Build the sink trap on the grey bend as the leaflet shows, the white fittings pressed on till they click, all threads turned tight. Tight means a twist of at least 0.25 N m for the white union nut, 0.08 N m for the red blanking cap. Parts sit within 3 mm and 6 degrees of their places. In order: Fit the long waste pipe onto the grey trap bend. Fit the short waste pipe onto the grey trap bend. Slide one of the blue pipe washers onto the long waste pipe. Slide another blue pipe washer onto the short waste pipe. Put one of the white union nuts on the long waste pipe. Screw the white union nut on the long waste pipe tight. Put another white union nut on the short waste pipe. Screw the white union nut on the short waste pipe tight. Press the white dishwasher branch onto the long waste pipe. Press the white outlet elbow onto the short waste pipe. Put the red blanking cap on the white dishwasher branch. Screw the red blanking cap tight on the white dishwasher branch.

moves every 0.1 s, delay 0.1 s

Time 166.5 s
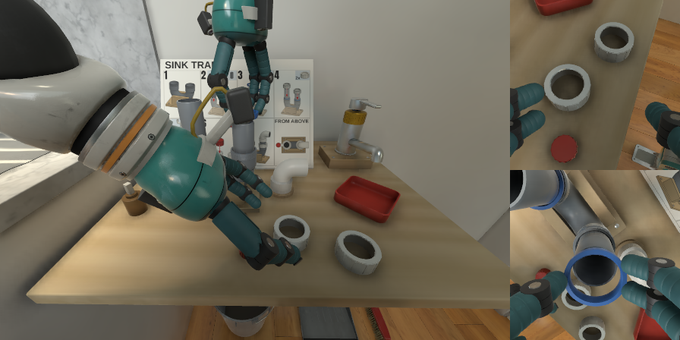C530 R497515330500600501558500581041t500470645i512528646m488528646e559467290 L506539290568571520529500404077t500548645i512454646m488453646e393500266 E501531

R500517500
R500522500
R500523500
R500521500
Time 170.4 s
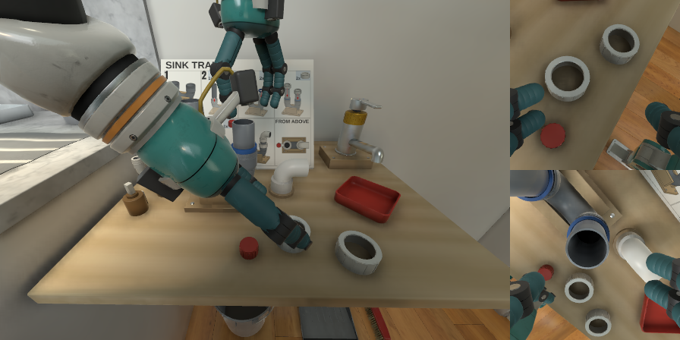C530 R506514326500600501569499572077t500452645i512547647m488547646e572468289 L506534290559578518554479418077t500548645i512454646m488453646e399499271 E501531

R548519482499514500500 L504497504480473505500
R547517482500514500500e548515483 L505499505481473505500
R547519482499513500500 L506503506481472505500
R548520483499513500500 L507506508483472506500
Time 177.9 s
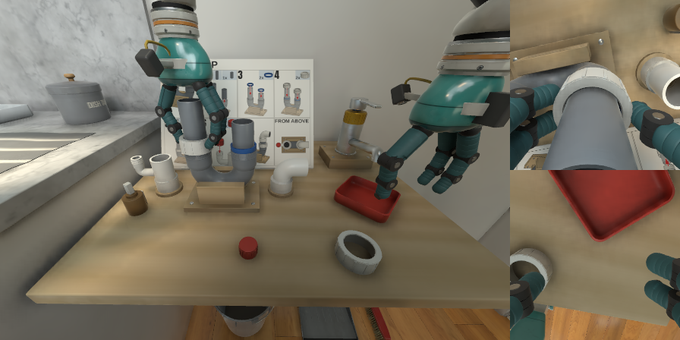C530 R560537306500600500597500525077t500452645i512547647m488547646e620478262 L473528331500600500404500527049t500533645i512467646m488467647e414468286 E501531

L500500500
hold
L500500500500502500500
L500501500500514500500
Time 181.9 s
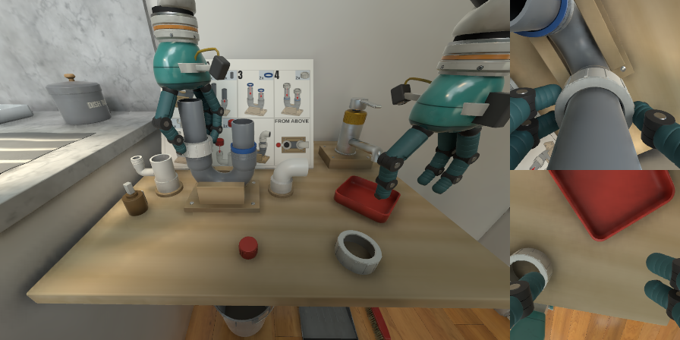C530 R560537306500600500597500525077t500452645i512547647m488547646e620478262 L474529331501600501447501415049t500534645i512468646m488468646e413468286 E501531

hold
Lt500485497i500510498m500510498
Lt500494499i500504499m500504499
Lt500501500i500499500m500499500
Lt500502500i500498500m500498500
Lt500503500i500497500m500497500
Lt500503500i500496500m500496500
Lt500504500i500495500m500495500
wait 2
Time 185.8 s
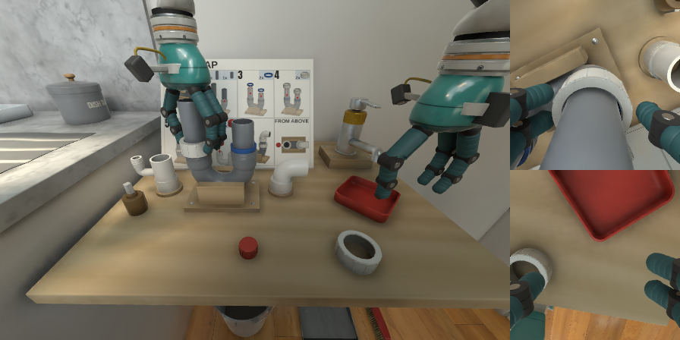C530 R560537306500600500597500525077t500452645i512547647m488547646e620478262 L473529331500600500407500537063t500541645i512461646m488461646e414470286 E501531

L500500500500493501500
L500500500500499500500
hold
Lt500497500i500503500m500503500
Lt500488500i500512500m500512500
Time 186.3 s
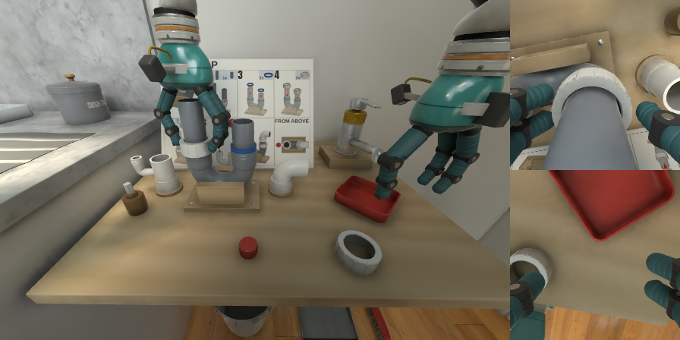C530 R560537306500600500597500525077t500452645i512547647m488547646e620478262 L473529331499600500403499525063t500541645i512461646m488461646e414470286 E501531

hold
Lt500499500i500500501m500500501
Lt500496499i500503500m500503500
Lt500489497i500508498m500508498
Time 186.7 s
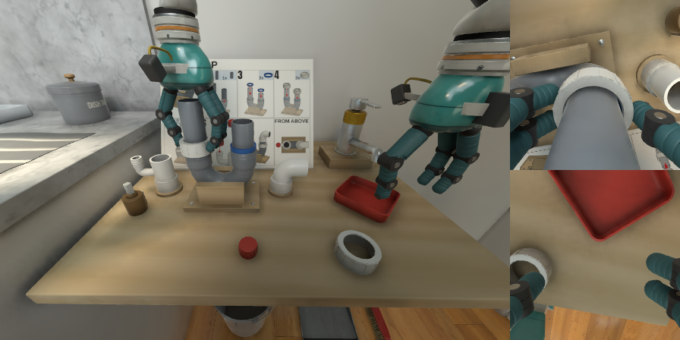C530 R560537306500600500597500525077t500452645i512547647m488547646e620478262 L473529331499600500403499525052t500535645i512465647m488465647e414470286 E501531

L500501500500502500500t500484496i500513497m500513497
L500500500500512500500
L500500500500526500500t500482496i500515497m500515497
L500500500500540499500
L500500500499549499500
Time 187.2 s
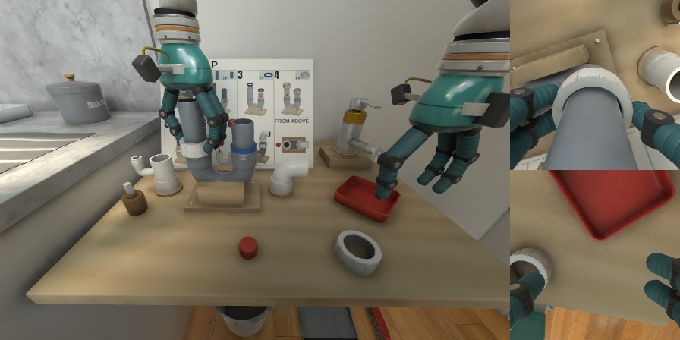C530 R560537306500600500597500525077t500452645i512547647m488547646e620478262 L473529331499600500413499550050t500533645i512466646m488466646e414470286 E501531

L500500500499553499500t500483496
L500500500499554499500
L500500500500553499500
L499500500500553499500
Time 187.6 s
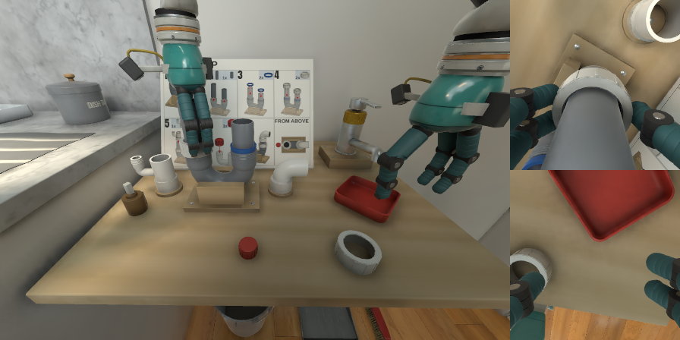C530 R560537306500600500597500525077t500452645i512547647m488547646e620478262 L474529331499600500475500597050t500533645i512466646m488466647e414469287 E501531

L499500500499554499500
L499500500499554499500
L499500500499554499500
L499500500499553499500
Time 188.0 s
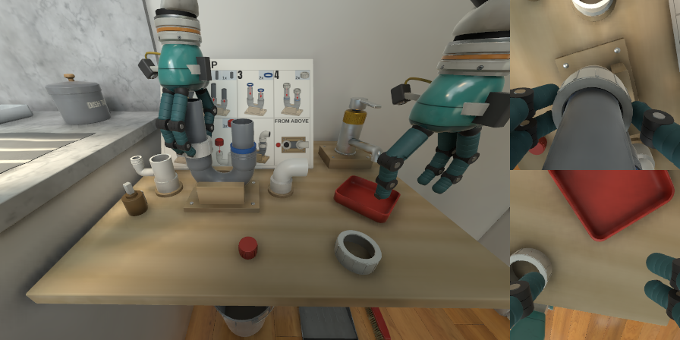C530 R560537306500600500597500525077t500452645i512547647m488547646e620478262 L474529331500600500553500585050t500533645i512466646m488466647e414469286 E501531

L499500501499553500500
L499500501499554500500
L499500501499554499500
L499500501500553499500
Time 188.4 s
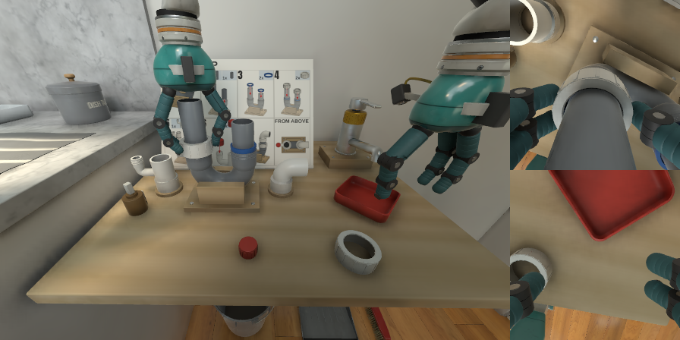C530 R560537306500600500597500525077t500452645i512547647m488547646e620478262 L474529331499600499598501519050t500533645i512466646m488466647e414469287 E501531

L499500501500553499500
L499500501499554499500
L499500501499554499500
L499500501500553499500
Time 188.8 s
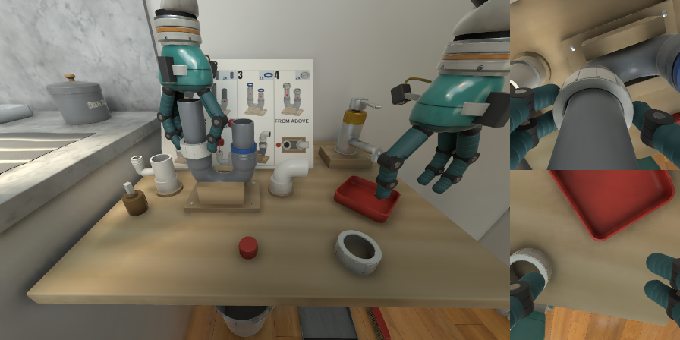C530 R560537306500600500597500524077t500452645i512547647m488547646e620478262 L474530330500600499581500442050t500534645i512467646m488467647e414469287 E501531

L499500501500553499500
L500500501500554499500
L500500501500554499500
L500500501499553499500
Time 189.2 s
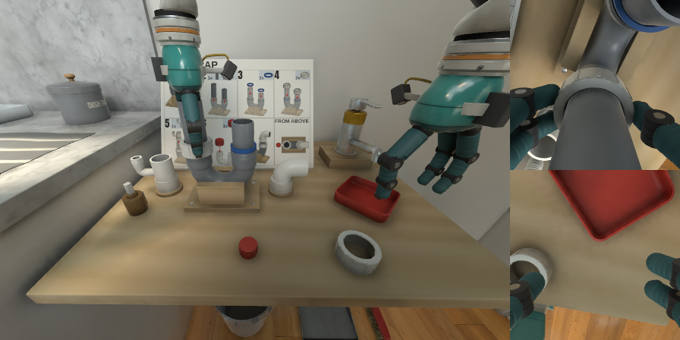C530 R560537306500600500597500525077t500452645i512547647m488547646e620478262 L474530330499600500514500401050t500534645i512467646m488467647e414469286 E501531

L500500501499546499500
L500500501499536499500
L500500501500521500500
hold
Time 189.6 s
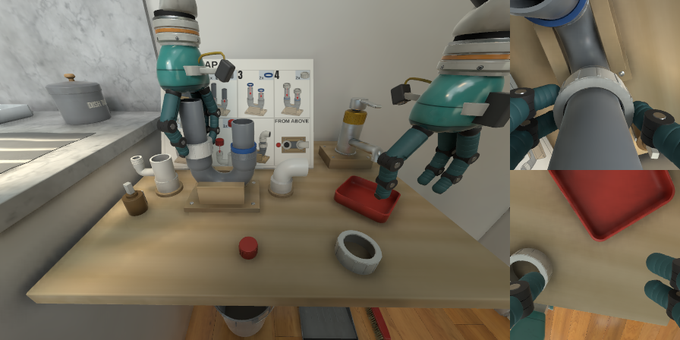C530 R560537306500600500597500525077t500452645i512547647m488547646e620478262 L473530331500600500454499411050t500534645i512467646m488467646e414469286 E501531

L500500500500501500500
hold
Lt500485497i500511498m500511498
Lt500494499i500504499m500504499
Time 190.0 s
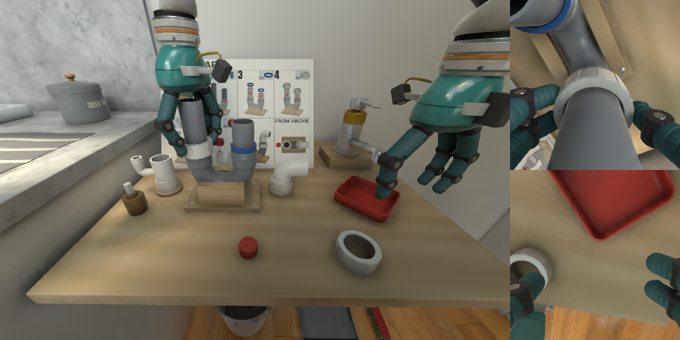C530 R560537306500600500597500525077t500452645i512547647m488547646e620478262 L473530331500600500452500413052t500535646i512466646m488466646e414469286 E501531

Lt500501500i500499500m500499500
Lt500502500i500498500m500498500
Lt500503500i500497500m500497500
Lt500504500i500496500m500496500
Lt500504500i500495500m500495500
Li500497500
Lm500498500
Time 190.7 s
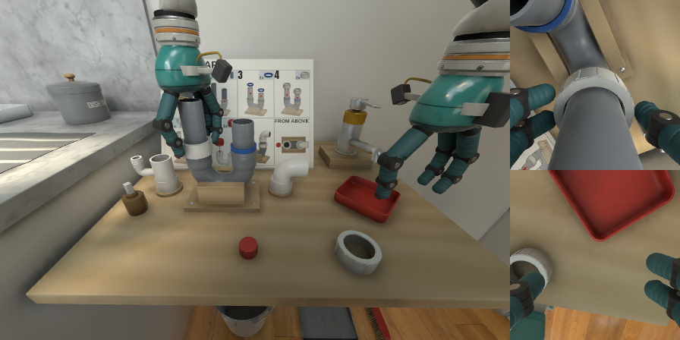C530 R560537306500600500597500525077t500452645i512547647m488547646e620478262 L473530331499600500452500412062t500540646i512461646m488461646e414469286 E501531

hold
L500500500500499500500
L500500500500488499500
L500500500500473498500
L500500500499459498500e496498499
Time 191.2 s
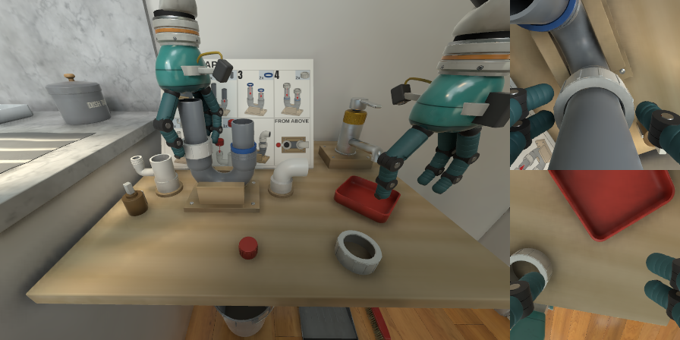C530 R560537306500600500597500525077t500452645i512547647m488547646e620478262 L473530331501600500464500407062t500540646i512461646m488461646e413469286 E501531

L500500500499449498500
L500500500499444500500
L500500500498443501500
L501500500498443501500
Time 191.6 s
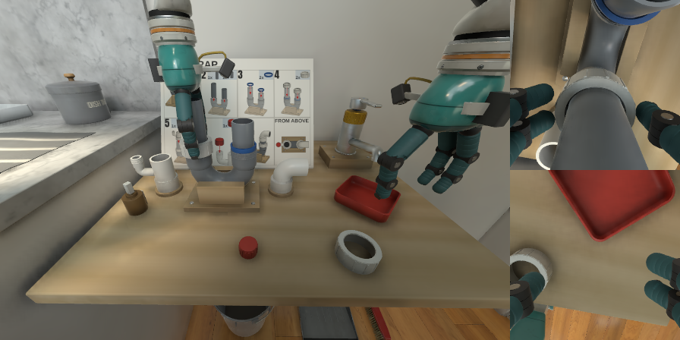C530 R560537306500600500597500525077t500452645i512547647m488547646e620478262 L473530331503600500539498408062t500540646i512461646m488461646e412468286 E501531

L501500500498443501500
L500500500498443501500
L500500501498442501500
L500500501499442501500
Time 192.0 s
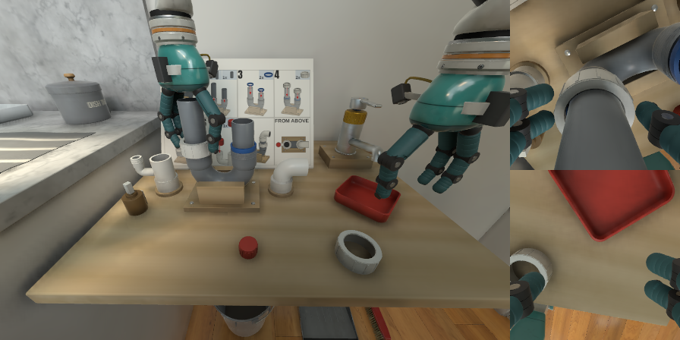C530 R560537306500600500597500525077t500452645i512547647m488547646e620478262 L474529331504600499595496470062t500540646i512461646m488461646e412468286 E501531

L500500500499443501500
L500500500498443501500
L500500501498443501500
L500500501498443501500
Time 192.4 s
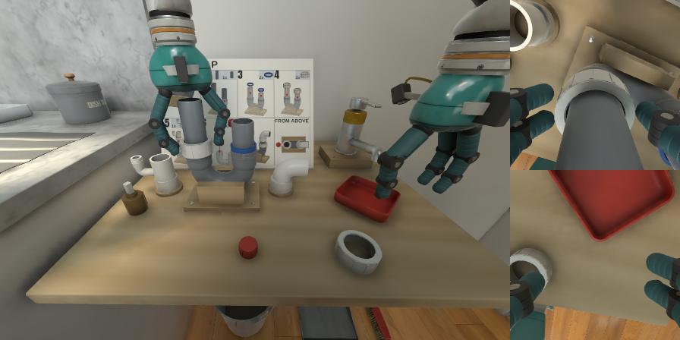C530 R560537306500600500597500525077t500452645i512547647m488547646e620478262 L474530331504600500584497554062t500540646i512461646m488461646e412469286 E501531

L499500500498443501500
L499500500498443501500
L500500500498443501500
L500500500498442501500
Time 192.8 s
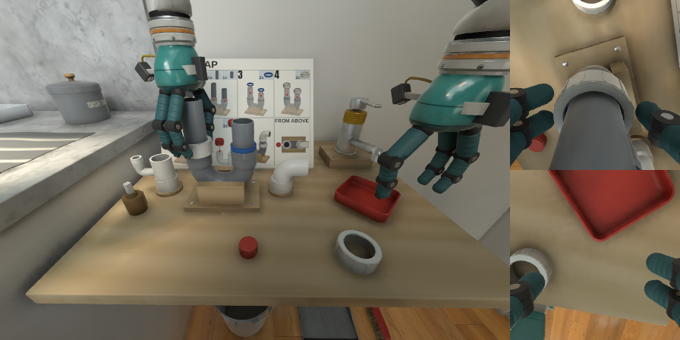C530 R560537306500600500597500525077t500452645i512547647m488547646e620478262 L473530331504600500514500599062t500540646i512461646m488461646e412469286 E501531

L500500500498442501500
L499500500498443502500
L499500500499444503500
L500500500499452504500
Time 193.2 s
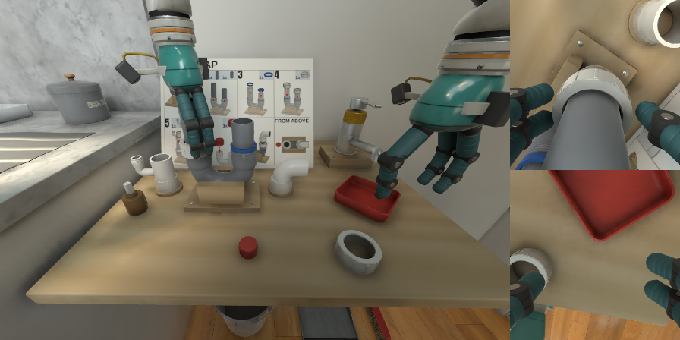C530 R560537306500600500597500525077t500452645i512547647m488547646e620478262 L473530331503600500433502575062t500540646i512461646m488461646e412469286 E501531

L501500500499463503500
L500500500500479501500e502496500
L500500500500493500500
L500499499500499500500
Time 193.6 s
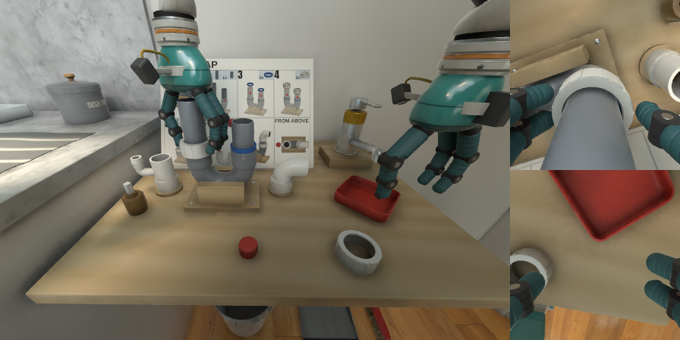C530 R560537306500600500597500524077t500452645i512547647m488547646e620478262 L473530331501600500407501537062t500540646i512461646m488461646e414468286 E501531

hold
hold
Lt500497500i500503501m500503500
Lt500488500i500512501m500512500
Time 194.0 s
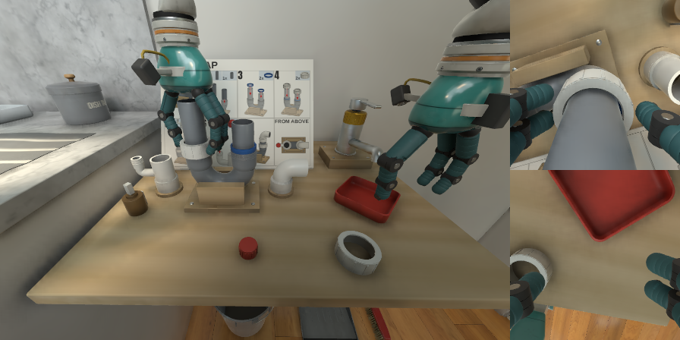C530 R560537306500600500597500525077t500452645i512547647m488547646e620478262 L473530331500600500407501537062t500540646i512461646m488461646e414468286 E501531

Lt500488500
Lt500498500i500501500m500501500
Lt500494498i500504498m500504499
Lt500487496i500510497m500509498
L499500501500501500500t500482495i500514497m500513497
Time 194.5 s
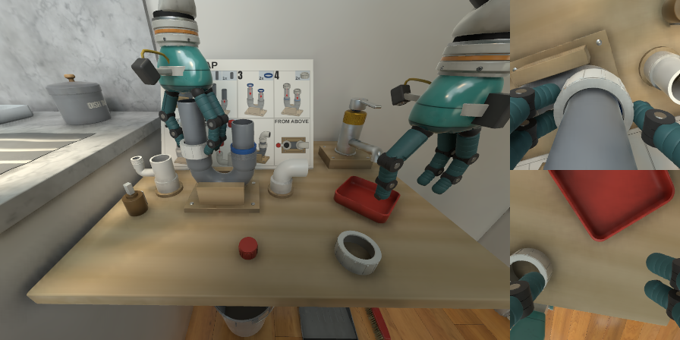C530 R560537306500600500597500525077t500452645i512547647m488547646e620478262 L473530331500600500407501537051t500534645i512466647m488466647e414468286 E501531

L500500501500512500500t500484496m500513497
L500500500500527500500t500483496i500515497m500515497
L500500500500542499500
L500500501500552499500
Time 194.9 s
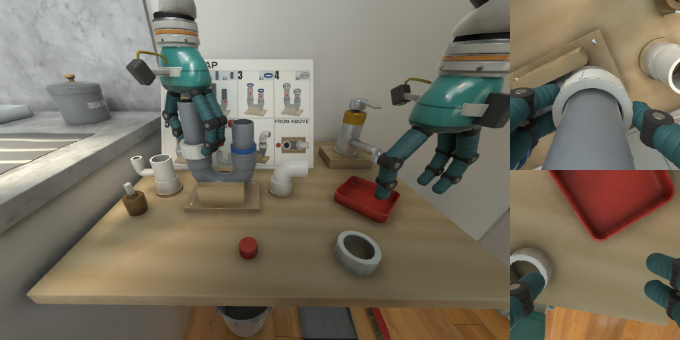C530 R560537306500600500597500525077t500452645i512547647m488547646e620478262 L473530331500600500421501562049t500533645i512467646m488467646e414468286 E501531

L500500500500557499500
L500500500500559499500
L500500500500559499500
L500500500500559499500
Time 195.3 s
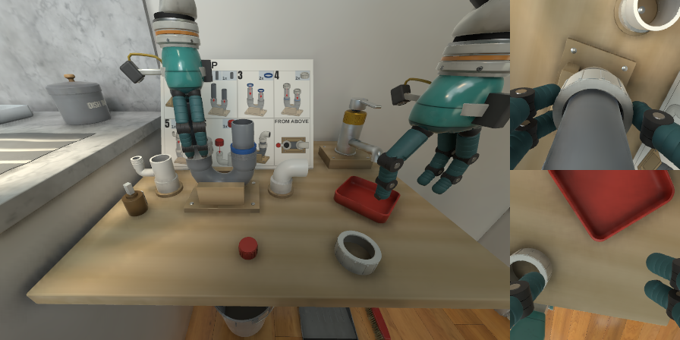C530 R560537306500600500597500524077t500452645i512547647m488547646e620478262 L473530331500600499495501600049t500533645i512467646m488467646e414468286 E501531

L500500500500559499500
L500500500500558499500
L500500500500558499500
L499500500500559499500
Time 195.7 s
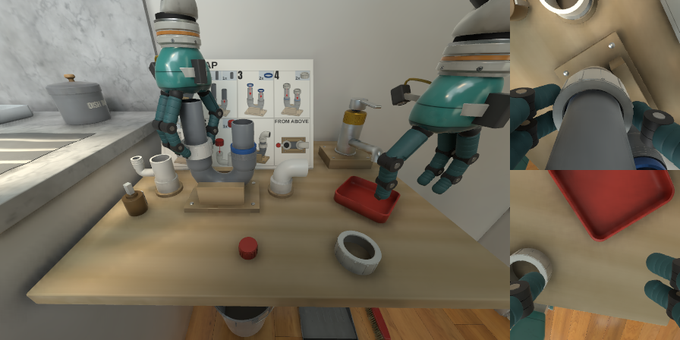C530 R560537306500600500597500524077t500452645i512547647m488547646e620478262 L474530331500600500574500567049t500533645i512467646m488467646e414468286 E501531

L499500500500559499500
L499500500500559499500
L499500500500558499500
L499500500500558499500
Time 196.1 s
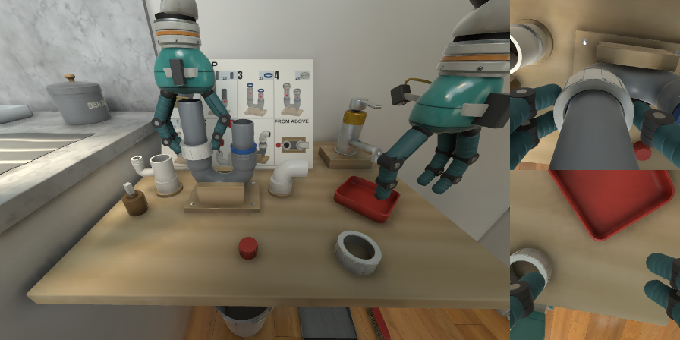C530 R560537306500600500597500525077t500452645i512547647m488547646e620478262 L474530331500600500599500484049t500534645i512468646m488467646e414468286 E501531

L499500500500559499500
L499500500499559499500
L499500500499558499500
L499500500500558499500
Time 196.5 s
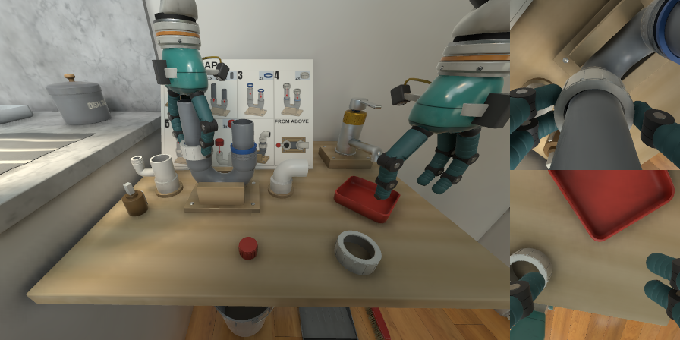C530 R560537306500600500597500525077t500452645i512547647m488547646e620478262 L474530331500600500550500414049t500534645i512468646m488468646e414468286 E501531

L499500500500559499500
L499500500499558499500
L499500500499549499500
L499500500499537499500
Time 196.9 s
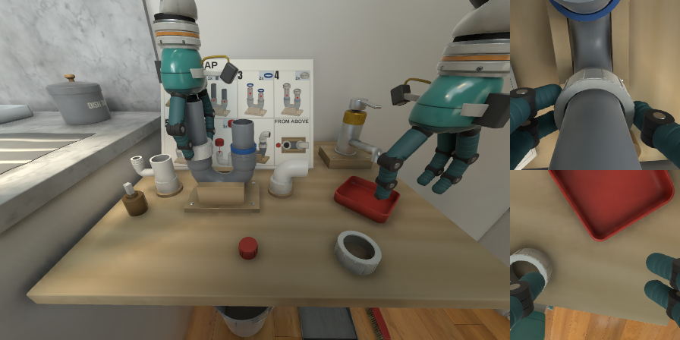C530 R560537306500600500597500525077t500452645i512547647m488547646e620478262 L474530331500600500467500406049t500534645i512468646m488468646e414468286 E501531

L499500500499522500500
hold
L499500500500501500500
hold
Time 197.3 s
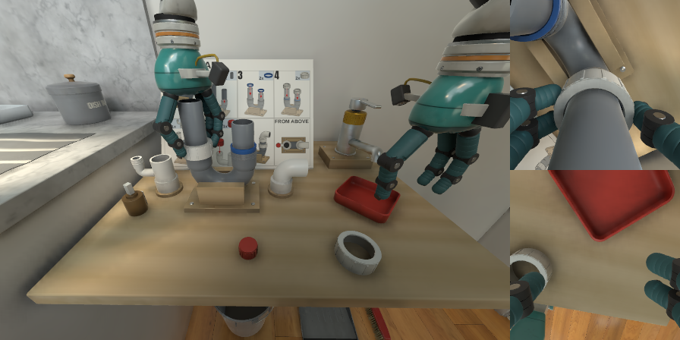C530 R560537306500600500597500524077t500452645i512547647m488547646e620478262 L473531331500600500443500418049t500534645i512468646m488468646e413468286 E501531

hold
Lt500485496i500511498m500511498
Lt500494499i500504499m500504499
Lt500501500i500499500m500499500
Lt500502500i500498500m500498500
Lt500503500i500497500m500497500
Lt500504500i500497500m500496500
Lt500505500i500495500m500495500
hold
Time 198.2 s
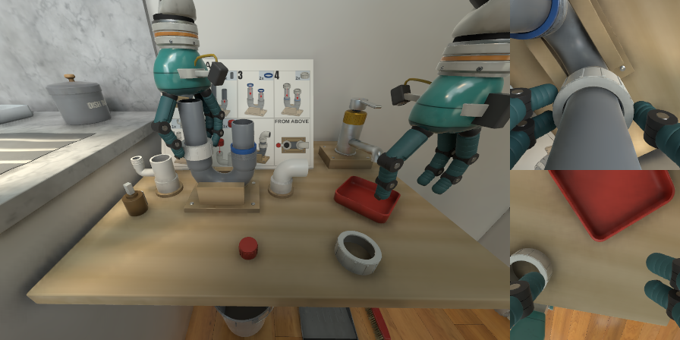C530 R560537306500600500597500524077t500452645i512547647m488547646e620478262 L473531331500600500443500418057t500538645i512463646m488463646e413468286 E501531

Lt500502500i500498500m500498500
hold
L500500500500498500500
L501500500500487500500
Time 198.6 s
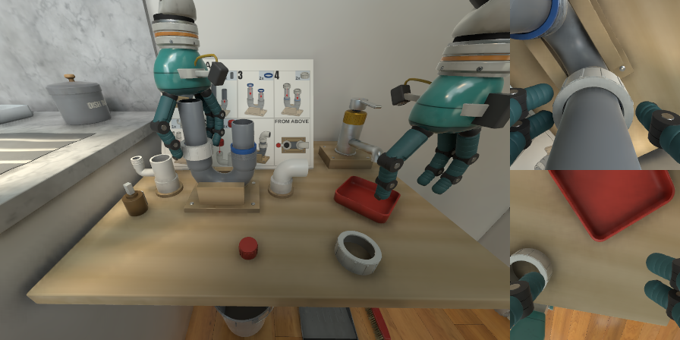C530 R560537306500600500597500525077t500452645i512547647m488547646e620478262 L473531331500600500444500417063t500540645i512461646m488461646e413468286 E501531

L501500500500474499500
L501500500499460499500
L500500500499448499500
L500500500499443500500
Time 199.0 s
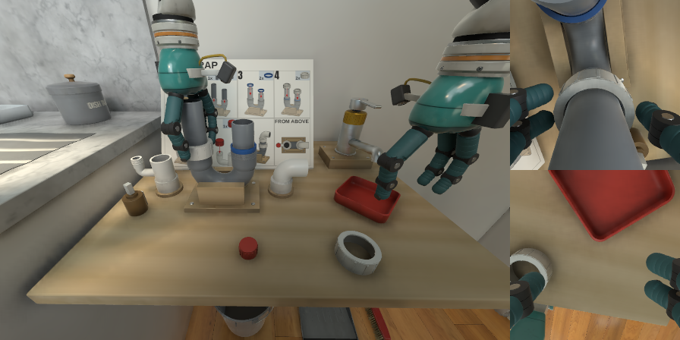C530 R560537306500600500597500525077t500452645i512547647m488547646e620478262 L474531330502600499498499400063t500540645i512461646m488461646e413469286 E501531

L500499500499443500500
L500499501499443501500e499497501
L500500501498442501500
L501500500498442501500
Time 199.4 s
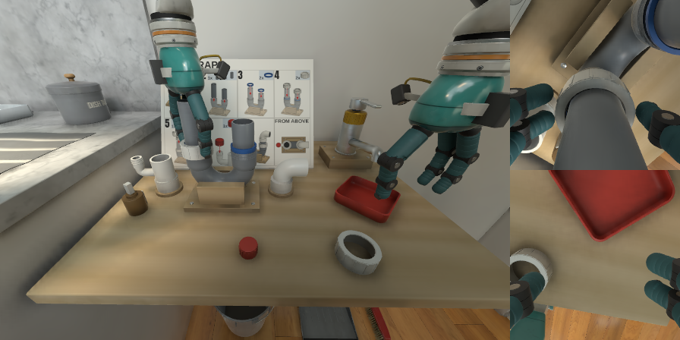C530 R560537306500600500597500525077t500452645i512547647m488547646e620478262 L474530331503600499575497434063t500540645i512461646m488461646e412468286 E501531

L500499500499443501500
L500500500499443501500
L500501500498443501500
L500501500498443501500
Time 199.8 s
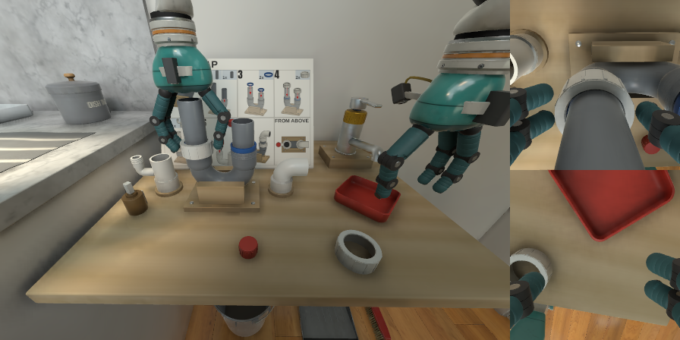C530 R560537306500600500597500525077t500452645i512547647m488547646e620478262 L474530331503600500599497515063t500540645i512461646m488461646e412468286 E501531

L500500500498442501500
L500500501498442501500
L500500501498443501500
L500500500498443501500
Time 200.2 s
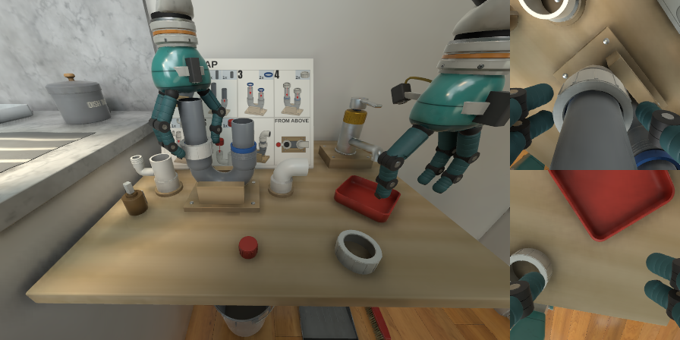C530 R560537306500600500597500525077t500452645i512547647m488547646e620478262 L474530331503600499552499585063t500540645i512461646m488461646e413469286 E501531

L499500500499442502500
L499500500499442502500
L500500500498443501500e500497499
L500500500498443501500
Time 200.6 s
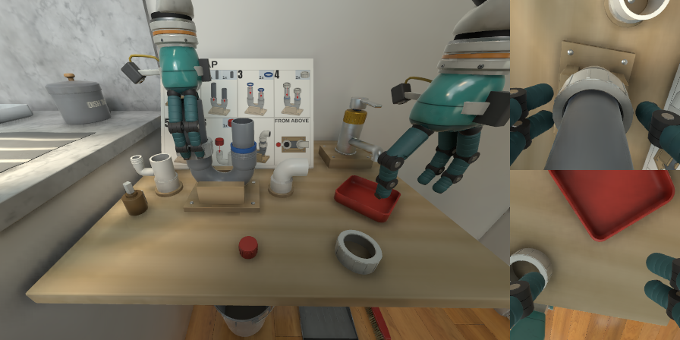C530 R560537306500600500597500525077t500452645i512547647m488547646e620478262 L474530331503600499468502595063t500540645i512461646m488461646e413468286 E501531

L499500500499443501500
L500501499499443502500
L500500500499443503500
L500499500499451503500
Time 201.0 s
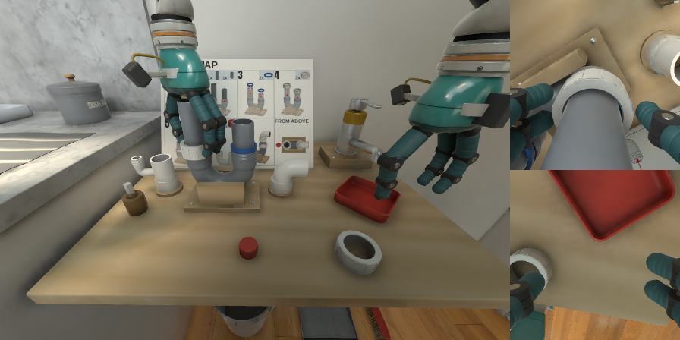C530 R560537306500600500597500525077t500452645i512547647m488547646e620478262 L473530331501600500407501538063t500540645i512461646m488461646e413468286 E501531

L500500500500463502500
L500500500500479501500
hold
L500500500500499500500
